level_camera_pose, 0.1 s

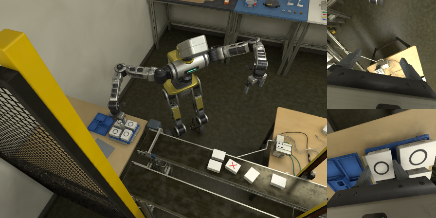R -445 1439 969, 0 100 0, 92 0 -39, 59. L 509 1199 1032, 0 100 0, 90 0 43, 110. Base. Camera 1456, -6 80 60, 100 8 0
R389860492500600500592500461059 L627800508500600500590500543110 B500500500

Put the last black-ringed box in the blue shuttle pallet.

R389860492500600500592500461074
